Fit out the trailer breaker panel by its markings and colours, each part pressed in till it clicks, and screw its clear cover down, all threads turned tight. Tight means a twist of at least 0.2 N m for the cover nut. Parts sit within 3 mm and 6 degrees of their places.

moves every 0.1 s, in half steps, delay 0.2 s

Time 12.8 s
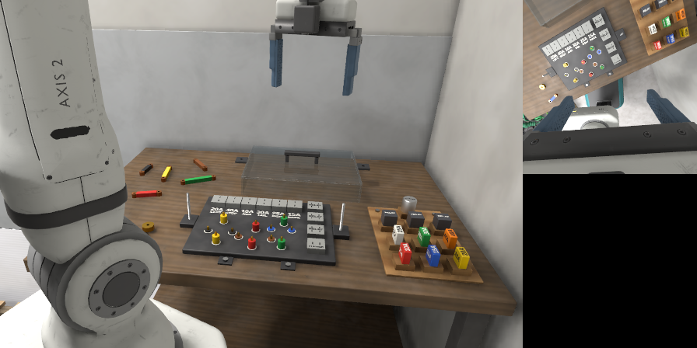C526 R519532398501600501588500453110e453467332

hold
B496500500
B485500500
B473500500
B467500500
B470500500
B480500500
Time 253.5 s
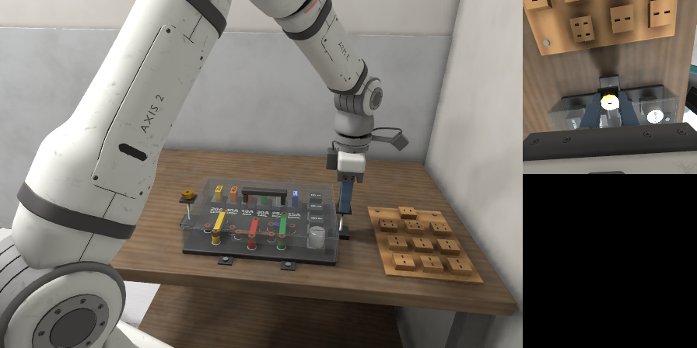C526 R543597415500600501475501403024e488486361

R499500503500544500500
R499500503500542500500
R499500503500542500500
R499500503500542500500
R499500503500544500500
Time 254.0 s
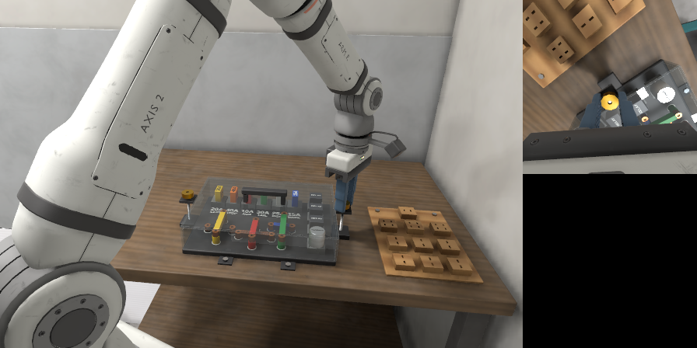C526 R543597415500600501436501423024e488486361

R499500503500544500500
R499500503498542501500
R499500503498542501500
R500500504500542500500
R500500504500544500500
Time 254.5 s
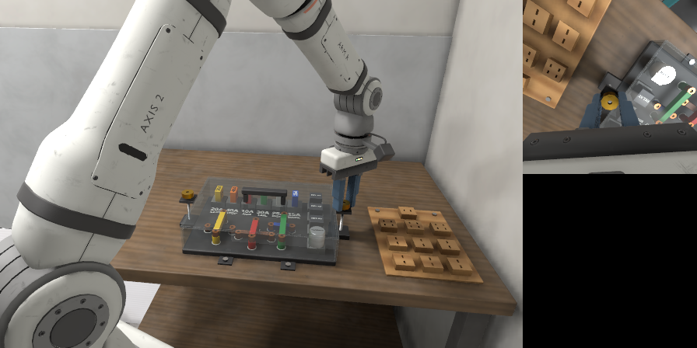C526 R543597415500600501413501451024e488486361

R502500503500544500500
R502500503500544500500
R502500503500544500500
R502500503500538500500
R502500503500528500500
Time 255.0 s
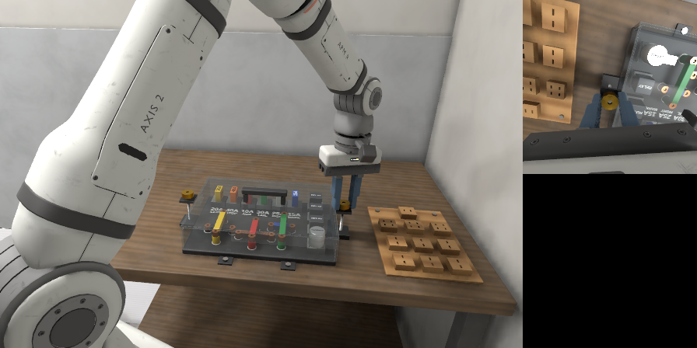C526 R543597415500600500401500487024e488486361

R501500502502518499500
R503500501502516499500
R502500499500514500500
R502500499500514500500
R500500500500520500500
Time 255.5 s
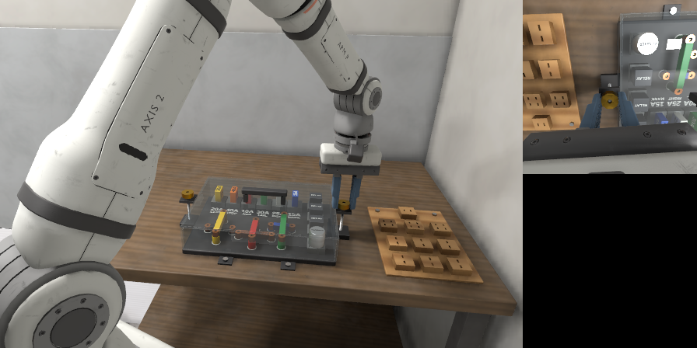C526 R543597416500600501400500508024e488486361

R500500500500532500500
R501500502500534500500
R500500500500528500500
R500500500500520500500
R500500500500494500500
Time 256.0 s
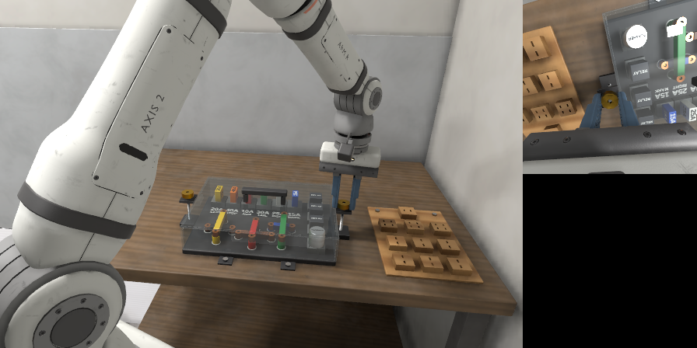C526 R543597416500600501404500527024e488486361

hold
hold
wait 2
R500500500500496500512
hold
R500500500500498500500
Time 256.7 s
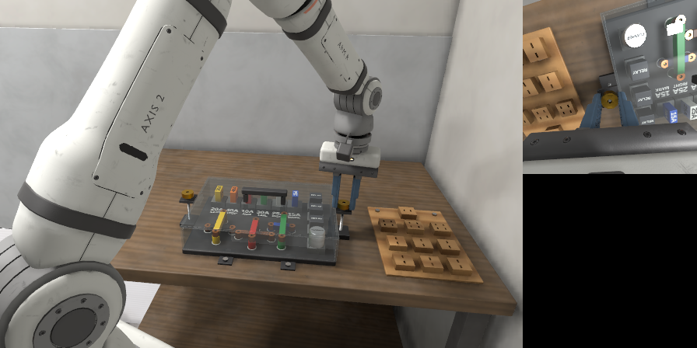C526 R543597416500600501404500527024e488486361

hold
R500492500
R500480500
R497470499500496500500
R495470499500492500500
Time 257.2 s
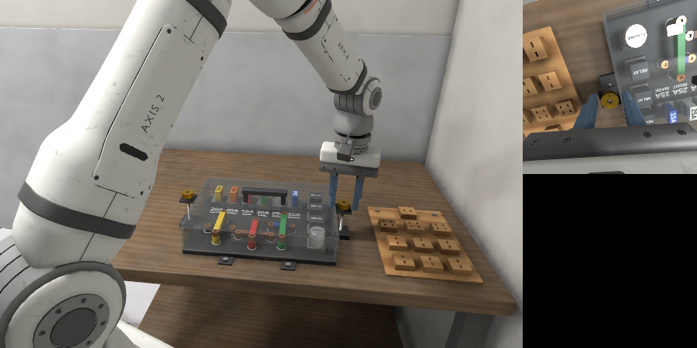C526 R543597416500600501404500526036e488486361

R485474502500476500500
R470480504500450500500
R456484505500428500503
R449488505500416500500
R448490506500410500500
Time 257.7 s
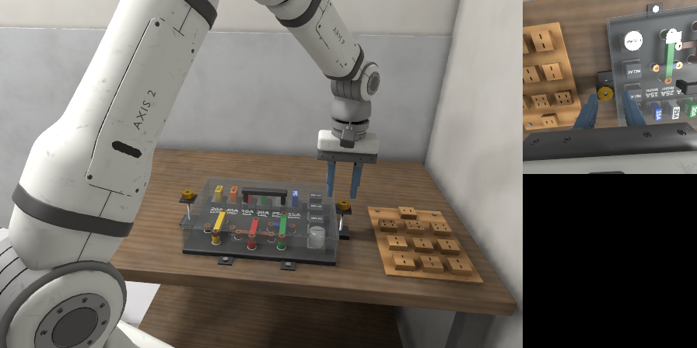C526 R540590416500600501400500509036e484483359

R446494507500408500500
R446496507500408500500
R446496507498410501500
R448496506500410500500
R448498506500410500500
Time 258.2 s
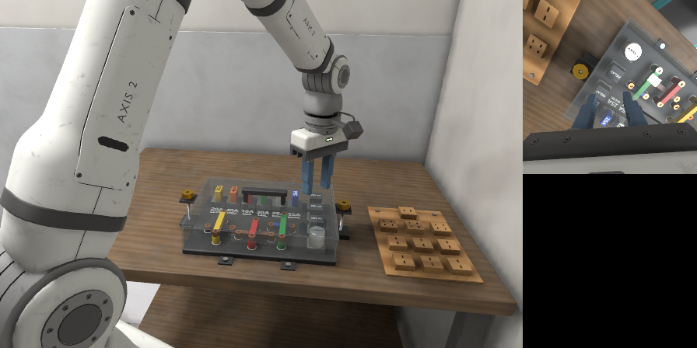C526 R527588418501600501422501438039e476479357

R448498506500410500500
R446498507498408501500
R446500507498408501500
R448498506501410502500
R448498506501410502500
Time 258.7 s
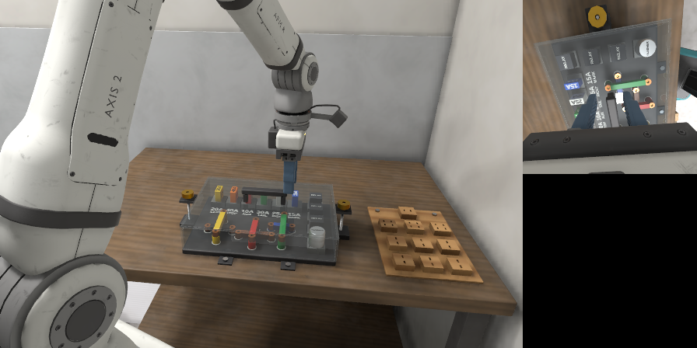C526 R515587419501600501481501402039e470476355

R446498507500410500500
R446500507498408501500
R446500507498408501500
R448500506500410500500
R448500506500410500500
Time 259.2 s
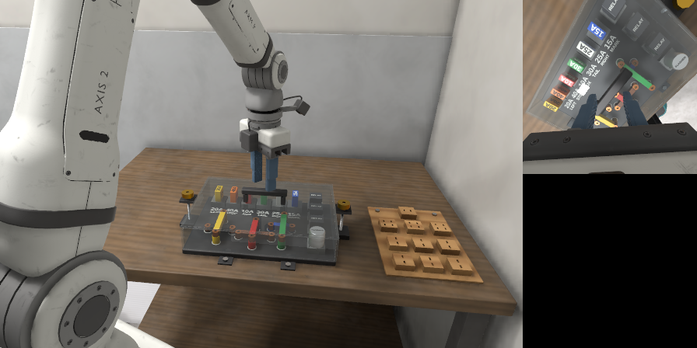C526 R501587421501600501557500417039e464474354

R448498506500410500500
R448500506500408500500
R446500507498408501500
R446500507498410501500
R449500507500410500500
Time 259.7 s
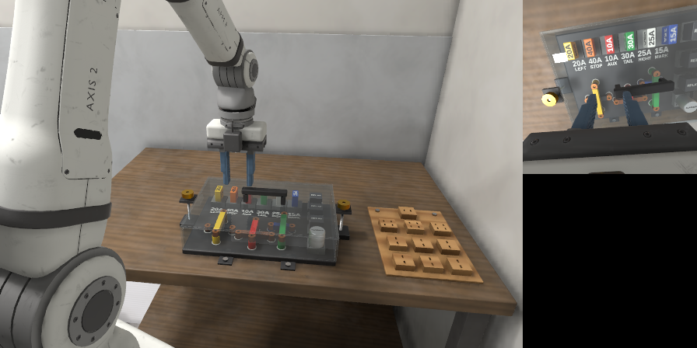C526 R486587423501600501600499490039e459473353

R448502506501410502500
R446504504500408500500
R446506507498410501500
R449506507498410501500
R449510507498412501500
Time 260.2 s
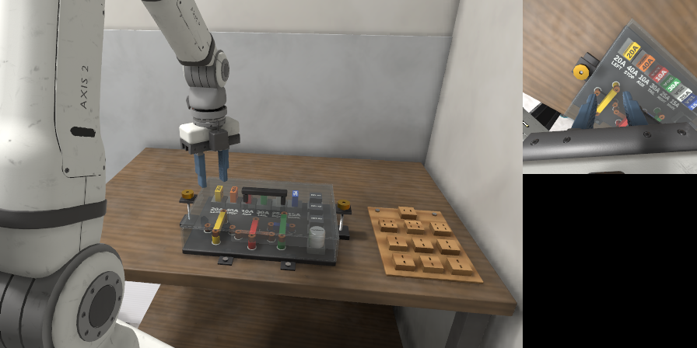C526 R473588424501600501577499564039e454472352

R455516506500424500500
R465526504501442502500
R480532502501464502500
R493534500
R497526499500496500500
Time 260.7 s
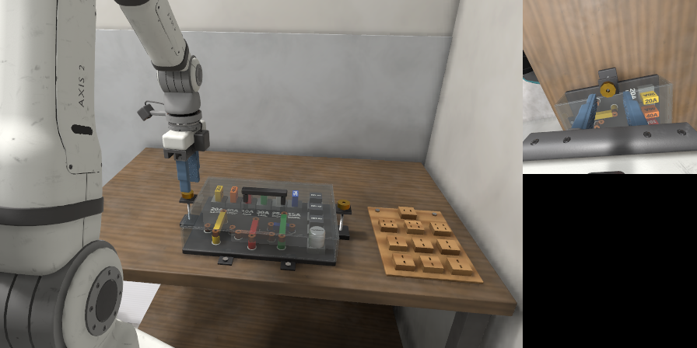C526 R462591426501600501523499597039e451473355

R500514500
hold
hold
hold
R500500500500500500476
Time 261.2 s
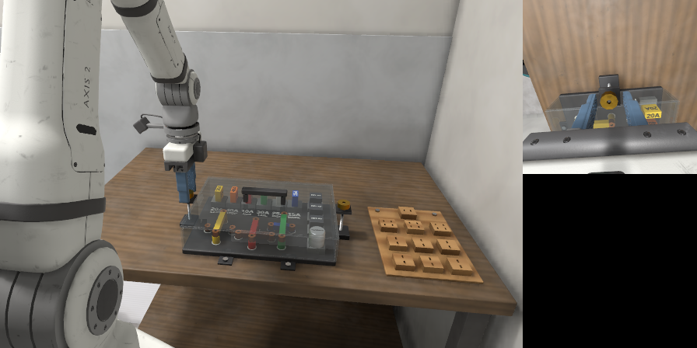C526 R460597426501600501512499599039e451474358

hold
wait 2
R500498500
hold
R501498502500518500500
R501498502502554499500
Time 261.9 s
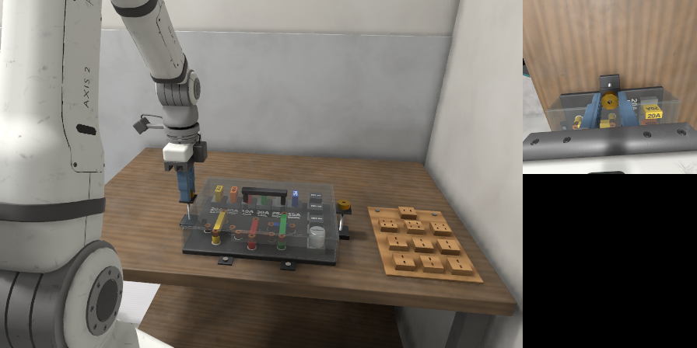C526 R460597426501600501512499599024e451474358

R501498502502586499500
R501498502502600499500
R501498502502602499500
R501498502502602499500
R501498502502602499500
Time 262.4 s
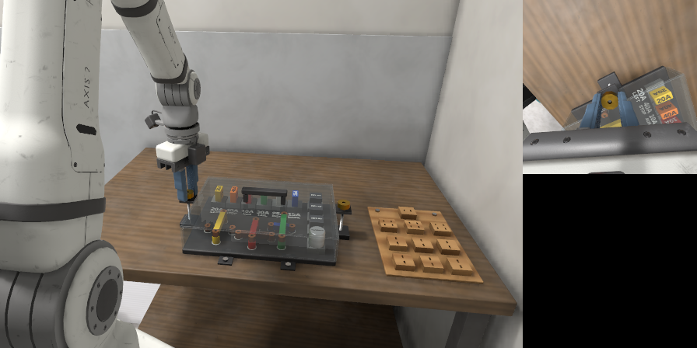C526 R460597426500600500557499582024e451474358

R501498502502600499500
R501498502501600497500
R501498502501602497500
R501498502501602497500
R501498502502602499500
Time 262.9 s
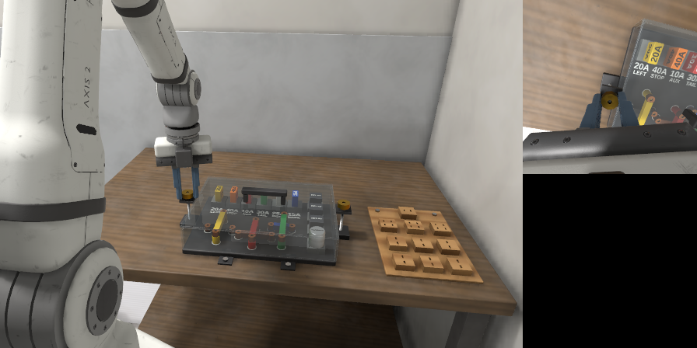C526 R460597426500600500600500510024e451474358

R501498502502592499500
R501498502501570497500
R501498502501552497500
R501498502501546497500
R501498502502544499500
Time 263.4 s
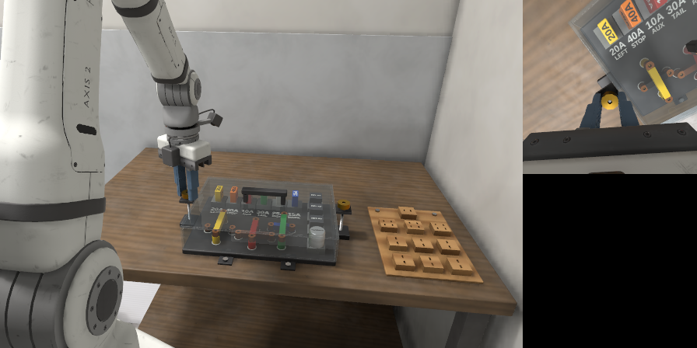C526 R460597426500600500577500436024e451474358

R501498502502544499500
R501498502502544499500
R501498502500544500500
R501498502500544500500
R501498502500544500500
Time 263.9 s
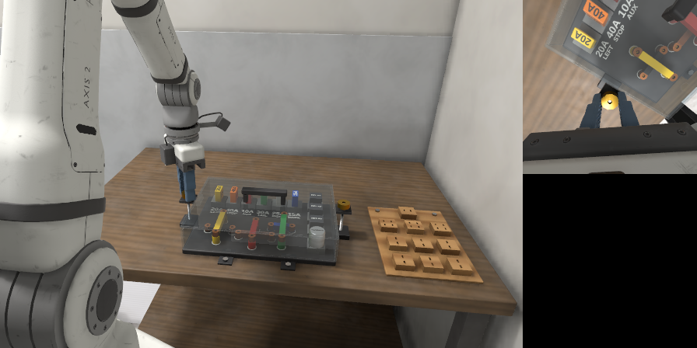C526 R460597426500600500548500412024e451474358

R501498502501540497500
R501498502501530497500
R501498502500522500500
R500500500500494500500
hold
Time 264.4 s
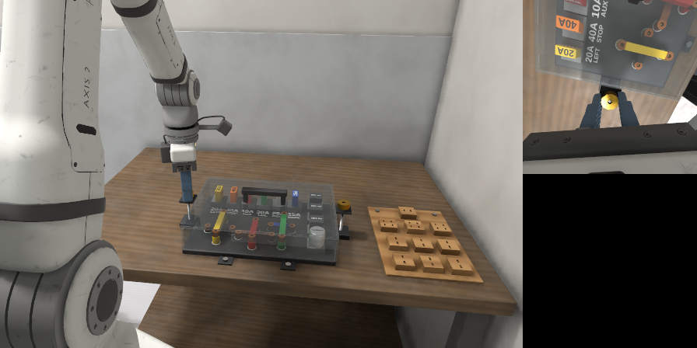C526 R460597426501600500519500402024e451474358

hold
hold
hold
R500500500500498500512
hold
hold
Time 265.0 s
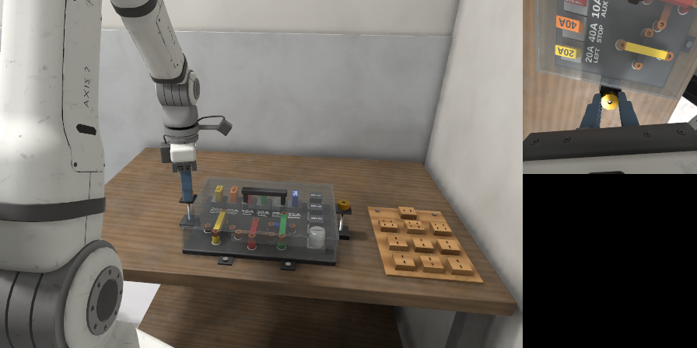C526 R460597426501600500519500402024e451474358

hold
R500494500
R500482500
R500462500500500500524
R500436500
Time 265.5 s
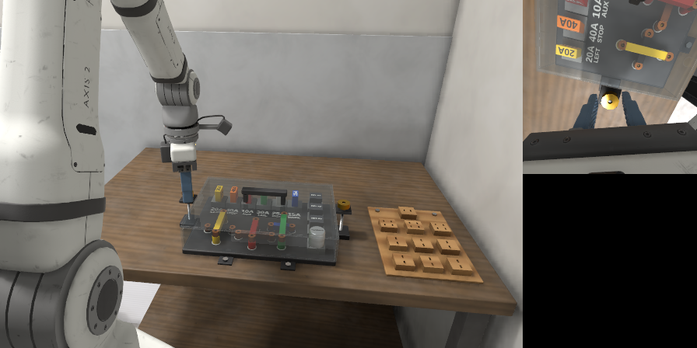C526 R460596426501600500520500402036e451474358

R500412500
R499396498
R500394500
R500400500
R500418500
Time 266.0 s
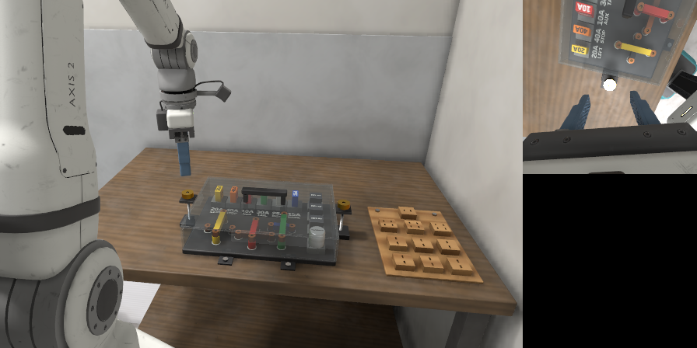C526 R460580426501600501520500402060e450471348

R500442500
R500466500
hold
R500496500
hold
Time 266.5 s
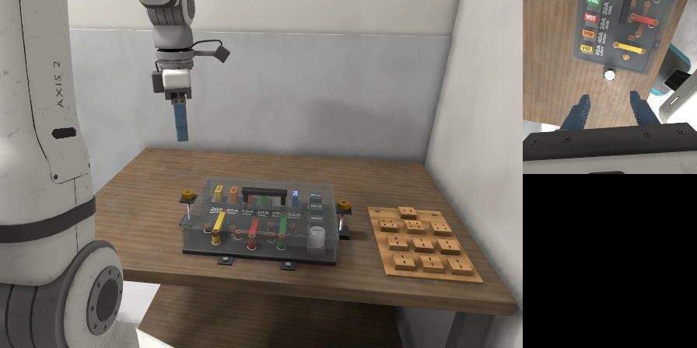C526 R460561426501600501520500402060e449469339

hold
hold
hold
hold
hold
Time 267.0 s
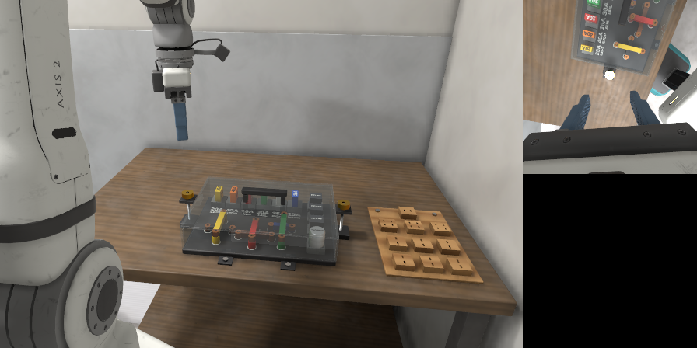C526 R460561426501600500520500402060e448469339

hold
hold
hold
hold
hold
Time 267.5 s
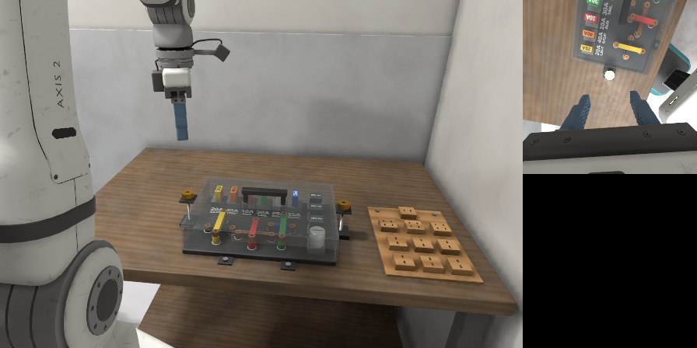C526 R460561426501600500520500402060e448469339

done
